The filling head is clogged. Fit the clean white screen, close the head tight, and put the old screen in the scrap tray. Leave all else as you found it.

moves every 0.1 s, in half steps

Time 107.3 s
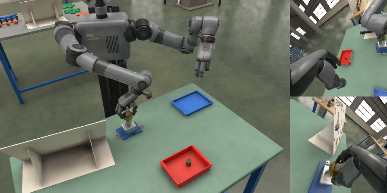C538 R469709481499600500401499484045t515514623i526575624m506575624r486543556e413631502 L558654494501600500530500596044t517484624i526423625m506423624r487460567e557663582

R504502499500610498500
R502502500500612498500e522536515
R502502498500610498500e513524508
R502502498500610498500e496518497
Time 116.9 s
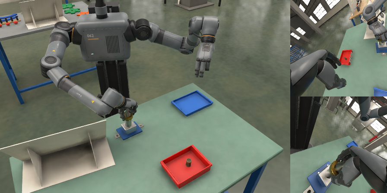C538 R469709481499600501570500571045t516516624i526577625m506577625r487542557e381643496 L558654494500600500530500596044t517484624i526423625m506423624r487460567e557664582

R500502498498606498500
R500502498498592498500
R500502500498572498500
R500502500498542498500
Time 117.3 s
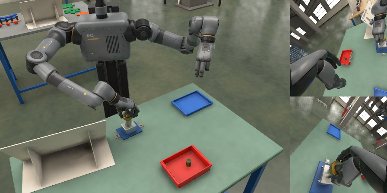C538 R469709481500600500598500520045t516515624i526577625m506576625r487542557e366636497 L558654494500600500530500596044t517484624i526423625m506423624r487460567e557663582

hold
hold
hold
R500502498500498500500t502517498i499491499m500492498
R500502498500494500500t499500500i500499500m500499500
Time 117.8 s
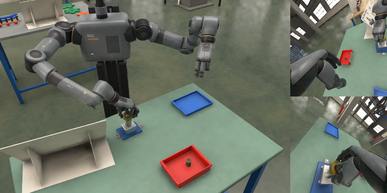C538 R469709480501600500599499514045t517515624i526577625m506576625r487542557e365635497 L559654494500600500530500596044t517484624i526423625m506423624r487460567e558663582

R500502500500488502500t500499500i500501500m500501500
R500502500500482502500t500499500i500502500m500502500
R498502500500466500500t500499500i500502500m500502500
R498500500500448500500t500498500i500502500m500502500
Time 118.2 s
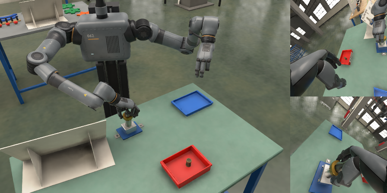C538 R469710480500600500596500529051t517513624i527580625m506579625r487542557e367638497 L559654494500600500530500596044t517484624i526423625m506423624r487460567e557663582

R500500500500424500500t500492500i501507500m500508500r500499504
R502500500500404500500i501508500m500510500r500499505
R502500500500396502500t500495500m500506500r500499505
R502498500498394502500t500499500i500501500r500499505
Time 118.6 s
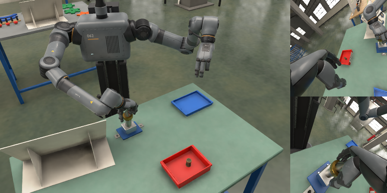C538 R469710480501600500557499582066t517506624i527587625m506588625r487541562e383643496 L558654494501600500530500596044t517484624i526423625m506423624r487460567e558663582

R502498500498394502500t500501500m500499500r500499505
R500498500500394502500i500499500
R500498502500394502500
R500498500498394502500
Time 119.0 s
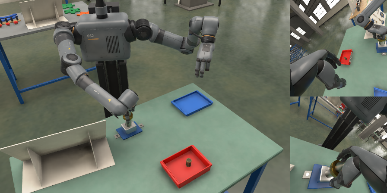C538 R469710481501600501481499598064t517506624i527587625m506587625r487540566e407642500 L559654494501600500530500596044t517484624i526423625m506423624r487460567e558663582

R500498500496394502500
R500498500496394502500
R500498500498394502500
R500500498498392502500
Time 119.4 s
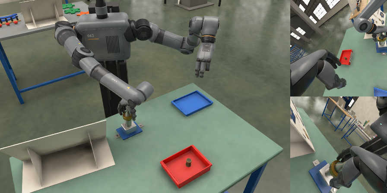C538 R469710481501600501416500555064t517506624i527587625m506587625r487540567e419636505 L559654494501600500530500596044t517484624i526423625m506423624r487460567e558663582

R500500498498392502500
R498498500498394500500e484450488
R498498500498396500500
R500498500500396500500
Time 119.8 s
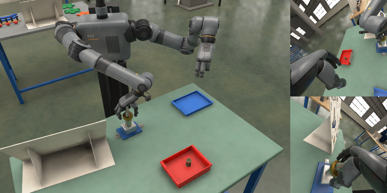C538 R469710481500600500403500477064t517506624i527587625m506587625r487540567e416625503 L559654494500600500530500596044t517484624i526423625m506423624r487460567e558664582

R500498500500396502500
R500500500500396502500
R498500500500394500500
R498500502500396500500
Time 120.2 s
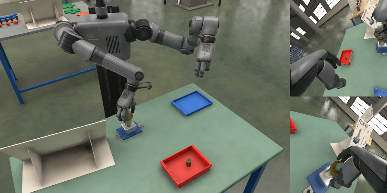C538 R469710480500600500450500414064t517506624i527587625m506587625r487540567e408613501 L559654494500600500530500596044t517484624i526423625m506423624r487460567e558664582

R498500502500396500500
R498498500500398500500
R500498500500412500500
R500500500500430500500
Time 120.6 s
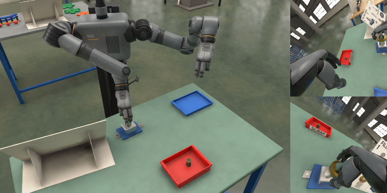C538 R469710481500600499522499402064t517506624i527587625m506587625r487540567e395605500 L558654494500600500530500596044t517484624i526423625m506423624r487460567e558664582

R500500500502460500500
hold
hold
R500500500
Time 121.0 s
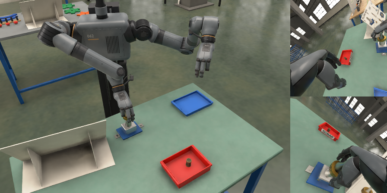C538 R469710481500600500539500408064t517506624i527587625m506587625r487540567e391604500 L559654494500600500530500596044t517484624i526423625m506423624r487460567e558664582

Rt500502500i500498500m500497500
R498500500500500500500t500504500i500496500m500495500
Rm500495500
R500500500t500504500i500496500m500495500
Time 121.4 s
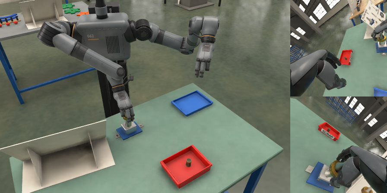C538 R469710481500600500539500408058t517509624i527583625m506583625r487540567e391604500 L559654494500600500530500596044t517484624i526423625m506423624r487460567e558664582

Rt500504500i500496500m500495500
Rt500504500i500496500m500495500
Rt500504500i500495500m500494500
Rt500499500i500495500m500499500
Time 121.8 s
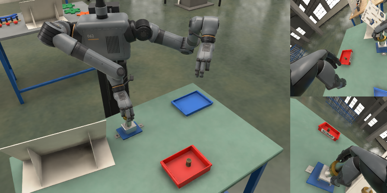C538 R469710481500600500539500408050t517513624i526579625m506578625r487540567e391604500 L559654494500600500530500596044t517484624i526423625m506423624r487460567e558664582

Ri499495500
R500500500500504500500t500511499i500495499m500494498r500500499
R500500500500510500500t501524496i499491498m500488497r500500497
R498500502500524500500t503534492i499486497m500484495
R498500500500544500500t503532492r500500497
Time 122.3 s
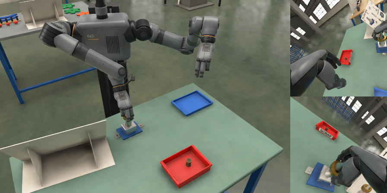C538 R469710481500600500531500405046t516515624i526576625m506577625r487540564e392604500 L559654494500600500530500596044t517484624i526423625m506423624r487460567e558664582

R500500498500572500500t503532492i499484497m500482495r500500497
R500498498500594500500r500500497
R500498498500606500500r500500497
R500500500498608500500
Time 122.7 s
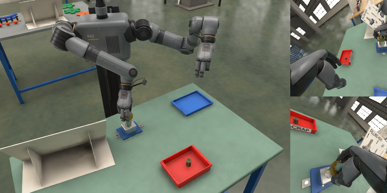C538 R469710480500600501466501406045t516515624i526576625m506576625r487540561e404611500 L559654494501600500530500596044t517484624i526423625m506423624r487460567e558664582

R500500500498608500500r500501497
R500500500500606500500
R500500500500606498500
R500500500500606498500t505532492r500501499
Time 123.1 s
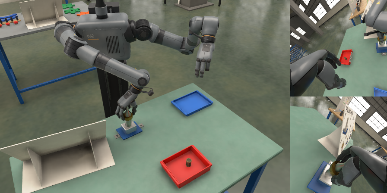C538 R469710480500600500408500461045t516515624i526576625m506576625r487541558e415623503 L559654494501600500530500596044t517484624i526423625m506423624r487460567e558664582

R500500502500606500500
R500500502500608500500
R500500500500606498500r500501499
R500500500498606498500
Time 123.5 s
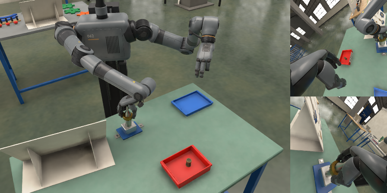C538 R469710481500600501408500540045t517515624i526576625m506576625r487542557e419636505 L559654493501600500530500596044t517484624i526423625m506423624r487460567e558664582

R500500500498606498500
R502500500500606498500e464520485
R500500498500608498500
R500502500500608500500
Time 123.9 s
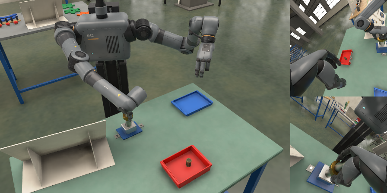C538 R469710481500600500466500594045t518515624i526576625m506576625r486543556e411641502 L558654494501600500530500596044t517484624i526423625m506423624r487460567e557663582

R500502498500608500500
R500502500498608498500
R500502500498608498500
R500502498500608498500
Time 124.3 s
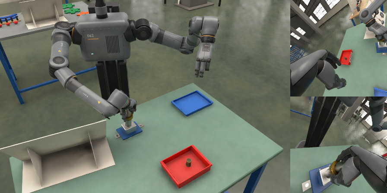C538 R469710481500600500546500589045t518515624i526576625m506576625r486543556e387644496 L558654494500600500530500596044t517484624i526423625m506423624r487460567e557663582

R500502498498606498500t501532492i499484497m500483495
R500502500498604498500
R500502500500592498500
R500502498500574498500e456472504
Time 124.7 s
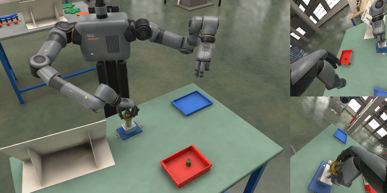C538 R469710481500600500595500532045t517515624i526576625m506576625r486543556e367641497 L558654494500600500530500596044t517484624i526423625m506423624r487460567e557663582

R500502498500542500500
R500502498500514500500
hold
hold
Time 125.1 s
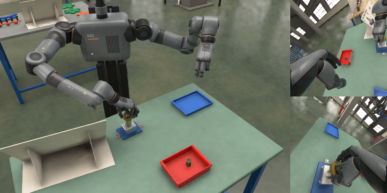C538 R469710481501600501599499514045t516515624i526576625m506576625r486543556e364638497 L559654494500600500530500596044t517484624i526423625m506423624r487460567e557663582

R500500500500500500500
hold
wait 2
R500502498498498500500t503528494i499487498m500485496
R500502498498494502500t501512499i500494500m500494499
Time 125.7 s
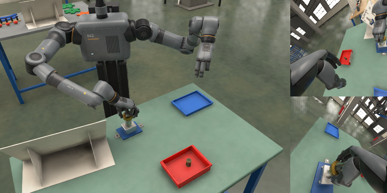C538 R469710481501600500599499514045t516515624i526576625m506576625r486543556e364638497 L559654494500600500530500596044t517484624i526423625m506423624r487460567e558663582

R500502498500488502500t500499500i500501500m500501500
R500502498500482500500
R500502500500466500500t499499500i500501500m500502500
R500502500500448500500t499499500i500502500m500502500
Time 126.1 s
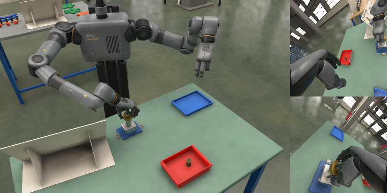C538 R469710480500600500596500529050t517512624i526578625m506578625r486543556e366641497 L559654494501600500530500596044t517484624i526423625m506423624r487460567e557663582

R500502500500424502500t499496500i500504500m500504500r500500501
R500500500500402502500t500492500i501510500m500509500r500499505
R502498500500392500500t500494500
R502498500500390500500t501497500i500504500r500499505
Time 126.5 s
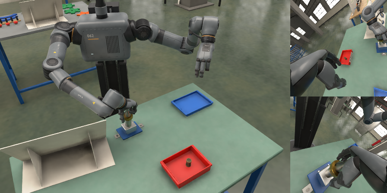C538 R469710480501600500547499588066t516506624i527588625m506587625r487542561e383645496 L559654494501600500530500596044t517484624i526423625m506423624r487460567e558663582

R500500500498390502500m500501500r500499505
R500498502498390502500t500501500r500499505
R500498502498390502500
R500498500498390502500
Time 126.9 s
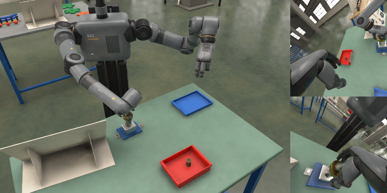C538 R469710481501600501466500594065t517506624i527587625m506587625r487540566e408643501 L559654494501600500530500596044t517484624i526423625m506423624r487460567e557663582

R500498500498390502500e577468530
R500500500496392502500
R498500498496392502500
R498500498498390502500
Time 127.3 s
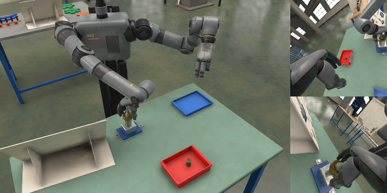C538 R469710481500600501408500539065t517506624i527587625m506587625r487540566e419635505 L559654494500600500530500596044t517484624i526423625m506423624r487460567e557663582

R498498498498390502500e493454493
R500498500500390502500
R500498500500392500500e472448485
R498500500500392500500e461452483
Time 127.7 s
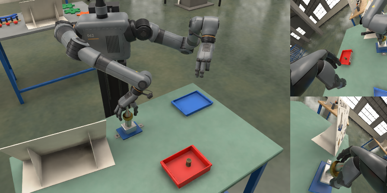C538 R469710480500600500409500458065t517506624i527587625m506587625r487540566e415624503 L559654494500600500530500596044t517484624i526423625m506423624r487460567e557663582

R500498500500392500500
R500498500500392500500
R500500502500392500500
R498500502500396502500
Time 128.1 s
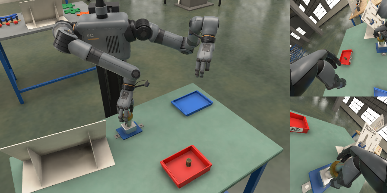C538 R469710480500600500460500408065t517506624i527587625m506587625r487540566e405613500 L559654494500600500530500596044t517484624i526423625m506423624r487460567e557663582

R498500502500408502500
R498500502500426500500
R498500500500458498500
hold
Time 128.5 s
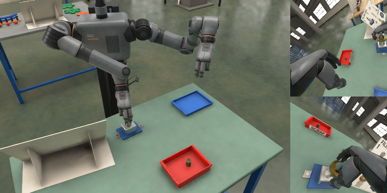C538 R469710481500600499515499401065t517506624i527587625m506587625r487540566e395607499 L558654494500600500530500596044t517484624i526423625m506423624r487460567e557663582

hold
hold
hold
Rt500502500i500499500m500497500
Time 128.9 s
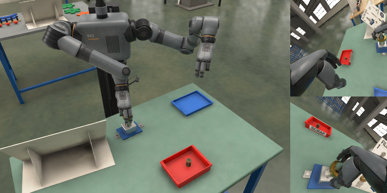C538 R469710481500600500514500401065t517506624i527587625m506587625r487540566e395607499 L559654494500600500530500596044t517484624i526423625m506423624r487460567e557663582

Rt500504500i500496500m500495500
Rm500495500
Rt500504500i500496500m500495500
Rt500504500i500496500m500495500
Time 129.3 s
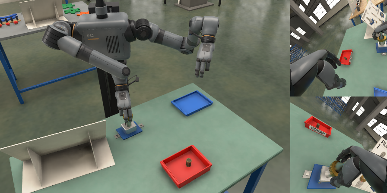C538 R469710481500600500514500401055t517511624i527583625m506581625r487540566e395607499 L559654494500600500530500596044t517484624i526423625m506423624r487460567e557663582

Ri500496500m500494500
Rt500504500i500495500m500494500
Rt500499500i500495500m500499500
Ri500495500
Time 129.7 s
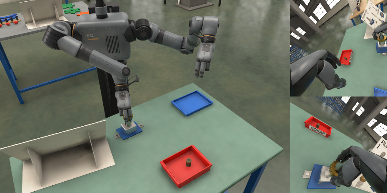C538 R469710480500600500514499401050t517512624i526578625m506578625r487540566e395607499 L559654494500600500530500596044t517484624i526423625m506423624r487460567e557663582

R500500502500504500500t500501500i500499500m500498499
R500500502500510500500t501513499i500494499m500492498r500500499
R500500502500524500500t502525496i499488498m500487497r500500497
R500500502500542500500t503532493i499484497m500483495
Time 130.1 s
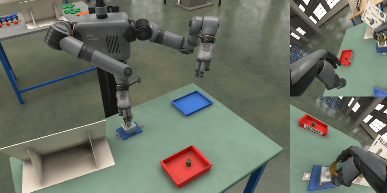C538 R469710480500600500505500400046t517514624i526577625m506577625r487541565e397608499 L559654494500600500530500596044t517484624i526423625m506423624r487460567e557663582

R500498500500568500500r500500497
R500498500500592500500t502532492i499483496m500481494r500500497
R500500500500602500500
R500498500500602500500t503532492r500500497
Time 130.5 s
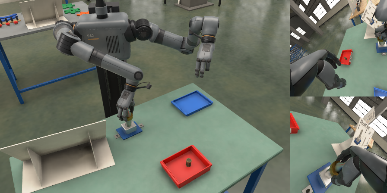C538 R469710480500600500437500422045t515515624i526575625m506576625r487541561e407616500 L559654494501600500530500596044t517484624i526423625m506423624r487460567e557663582

R500498500500602500500
R500500502500602498500r500501497
R500498502500602498500
R500498500500602500500
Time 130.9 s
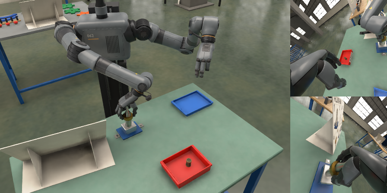C538 R469710480500600500402500480045t516515624i526576625m506576625r487541558e416628503 L558654494501600500530500596044t517484624i526423625m506423624r487460567e557663582

R502500500500602500500r500501498
R502500500498602498500
R502500500498602498500
R502500500500600498500
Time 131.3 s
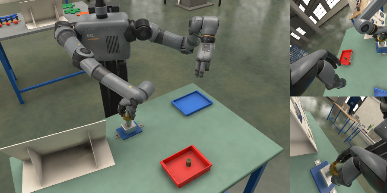C538 R469710481499600500422499562045t516515624i526576625m506576625r486542556e419639506 L558654494501600500530500596044t517484624i526423625m506423624r487460567e557663582

R502500500500600498500e468514488
R502500498498602498500
R502500498498604498500
R500500498500600498500
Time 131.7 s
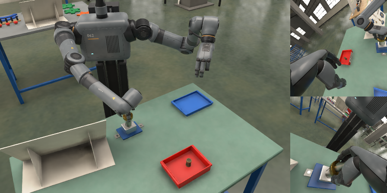C538 R469710481499600500488500599045t517515624i526576625m506576625r486542556e408642501 L558654494500600500530500596044t517484624i526423625m506423624r487460567e557663582

R500500498500588498500
R500500498498572498500
R500500498498556498500
R500500498500544498500
